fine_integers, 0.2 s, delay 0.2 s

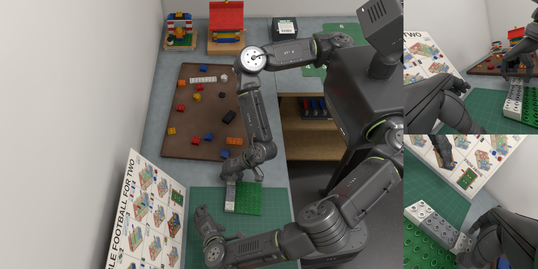R 483 50 41, 1 0 -100, 97 -26 1, 25, tips 13 13 105, 13 64 105, 5 37 62, -8 34 55, -18 33 49. L 570 196 66, -28 -51 -81, -56 78 -30, 81, tips 13 10 103, 18 -89 104, 3 -90 105, -11 -90 102, -24 -88 86. Base. Camera 626 634 1093, -5 -61 -79, -99 14 -5
48258,5017,4144,24902,19059,97,2479,1302,1319,10471,1251,6422,10532,540,3694,6176,-818,3375,5517,-1829,3348,4868,57037,19570,6585,7006,-25479,6114,8060,1257,1043,10327,1767,-8912,10422,335,-8953,10525,-1052,-9011,10210,-2365,-8788,8574,0,0,0

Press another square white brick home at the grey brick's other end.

50431,4276,4566,24906,19053,91,2407,1266,1391,10450,1241,6472,10534,541,3701,6182,-821,3353,5525,-1748,3280,4974,57024,19580,6577,7011,-25482,6100,8060,1267,1035,10330,1773,-8903,10425,334,-8953,10525,-1053,-9012,10210,-2365,-8788,8574,-12,18,0
